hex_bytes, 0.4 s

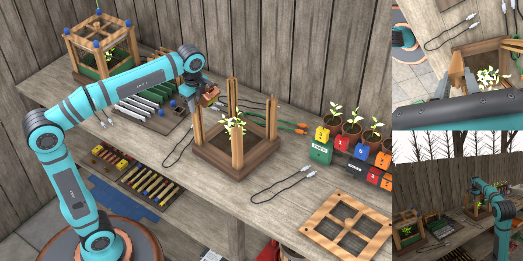R -103 1205 1403, 0 100 0, 71 0 71, 29. Base. Camera 2298, -6 69 73, 100 9 0

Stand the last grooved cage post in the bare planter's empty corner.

7F7803800800800800943800800800
